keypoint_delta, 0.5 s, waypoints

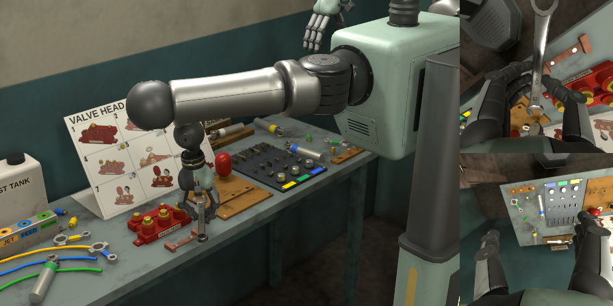R 286 477 1760, 0 100 0, -77 0 -64, 126, tips 0 -75 145, 23 74 147, 0 74 147, -23 74 147. L -97 813 1322, 8 100 0, -100 8 -5, 13, tips 0 17 144, 23 -14 146, 0 -14 146, -23 -15 146. Base. Camera 873, -1 43 90, 100 3 0

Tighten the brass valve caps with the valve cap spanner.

R500500500500500500500499500 L554484521512498501467500532t500481491i500510497m500511496r500510496 B500500500
